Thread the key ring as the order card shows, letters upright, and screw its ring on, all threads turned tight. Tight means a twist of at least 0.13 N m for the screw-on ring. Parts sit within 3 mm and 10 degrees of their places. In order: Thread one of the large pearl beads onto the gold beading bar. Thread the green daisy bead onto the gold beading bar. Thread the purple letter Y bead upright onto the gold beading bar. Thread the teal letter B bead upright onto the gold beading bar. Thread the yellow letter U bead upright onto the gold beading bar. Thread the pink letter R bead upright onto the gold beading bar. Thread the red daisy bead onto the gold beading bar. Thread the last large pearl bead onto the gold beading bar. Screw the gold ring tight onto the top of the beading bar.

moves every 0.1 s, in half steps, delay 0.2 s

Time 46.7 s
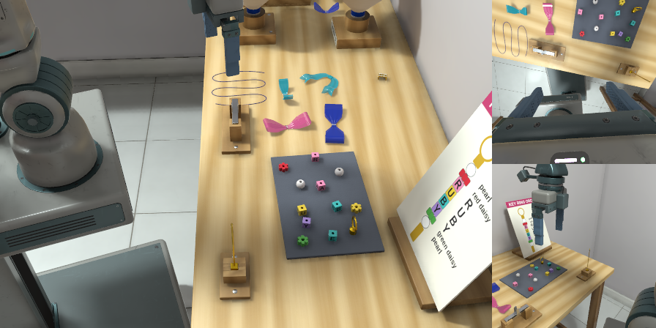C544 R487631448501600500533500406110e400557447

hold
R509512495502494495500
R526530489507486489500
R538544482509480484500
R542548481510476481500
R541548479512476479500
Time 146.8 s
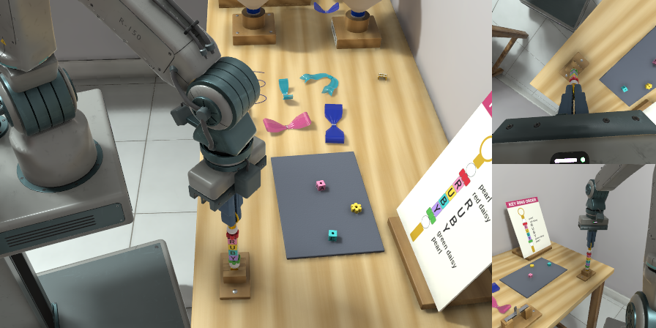C544 R491662385501600499567500574003e424562426

R501500502500604500500
R501500502500604500500
R500500500502604499500
R502500499502604499500
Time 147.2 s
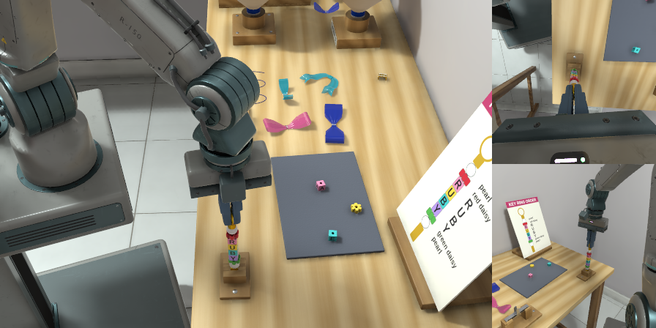C544 R491662385501600499599499511003e425561427

R502500499502604499500
R500500500502604499500
R500500500502604499500
R500500500502602499500
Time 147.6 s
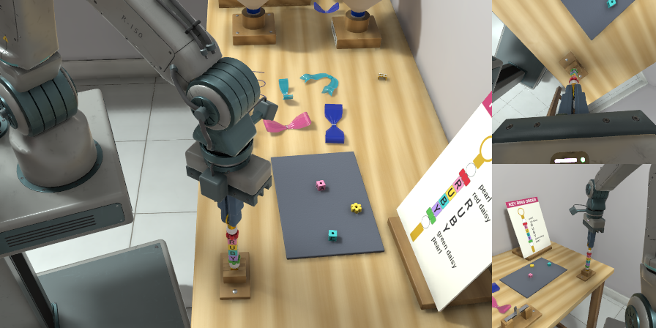C544 R491662385500600500579499439003e426561428

R500500500500602500500
R500500500500604500500
R500500500500604500500
R500500500502604499500
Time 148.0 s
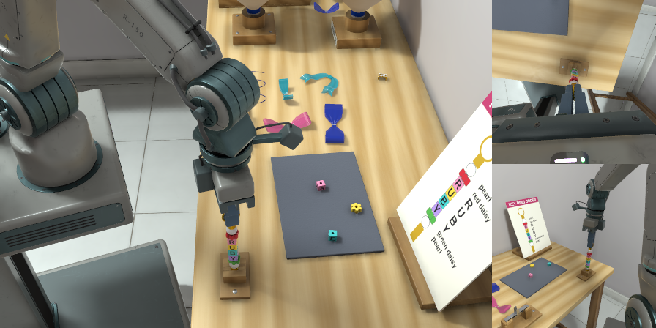C544 R491662385501600500516500401003e427561430

R500500500502604499500
R498500501500604500500e500500500
R498500501500604500500
R498500501502606499500
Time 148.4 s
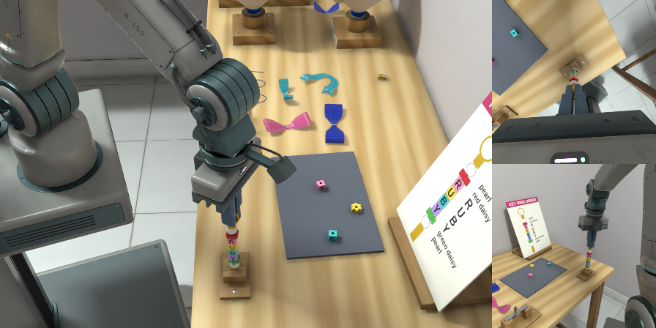C544 R491662385501600500443500418003e428561431

R501502502501606502500
R501502502501604502500
R500502500502574499500
R498502501502534499500
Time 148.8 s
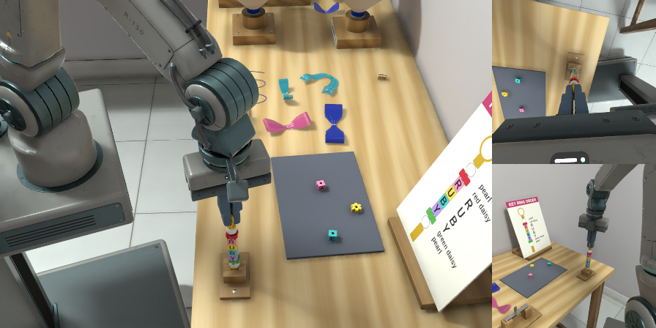C544 R491662385501600500402501480003e429561432

hold
hold
R499502503500500500540
R499502503500500500540
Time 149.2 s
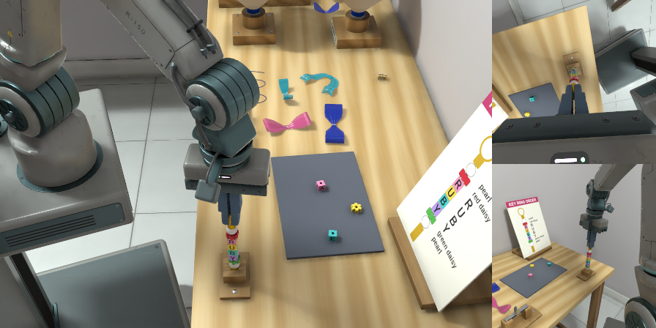C544 R491662385501600500401501513003e429561433

R500500500500500500535
hold
hold
R500484500
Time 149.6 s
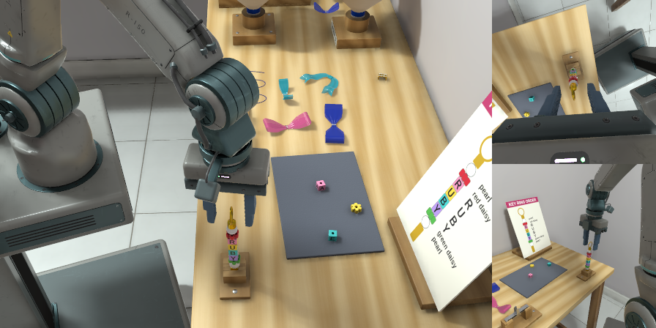C544 R491662386501600500401501513045e429561433

R498464501
R493444505
R486434509
R481434511
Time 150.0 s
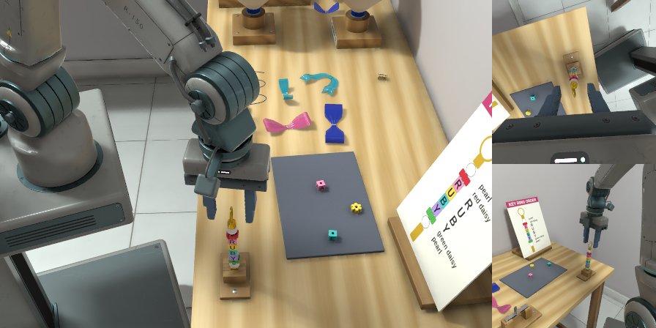C544 R490658385501600500401501513045e428561434

R475444513
R476458515
R476468515
R483482511
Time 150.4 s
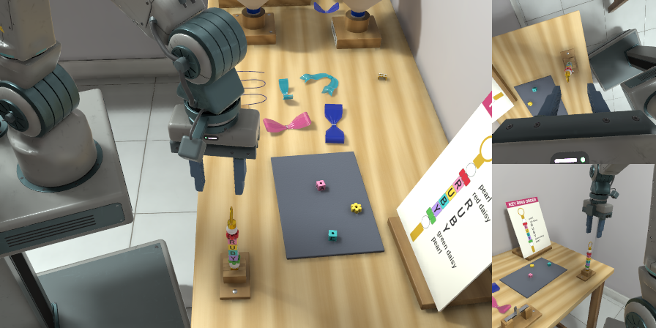C544 R487645388501600500401501513045e420558438

hold
R500500500
hold
hold
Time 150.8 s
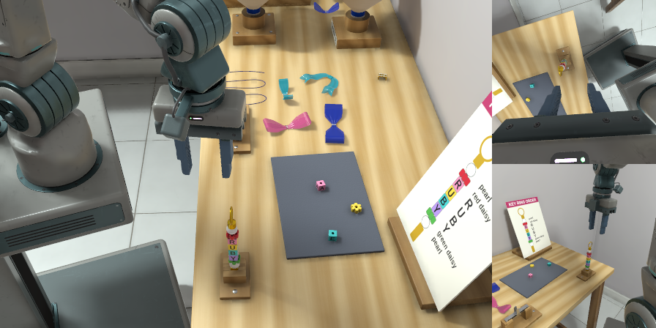C544 R483641390501600500401501513045e415557441

hold
hold
hold
hold
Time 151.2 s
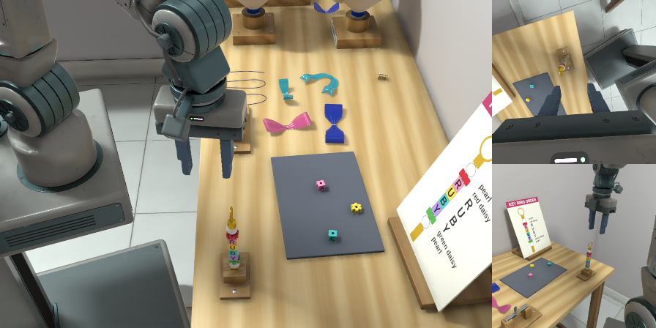C544 R483641390501600500401501513045e415557441

hold
hold
hold
hold
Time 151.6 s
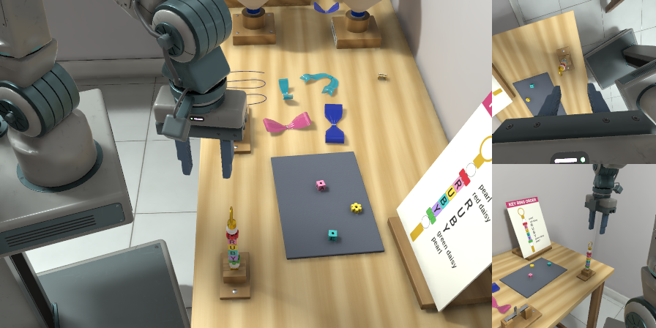C544 R483641390501600500401501513045e415557441

done
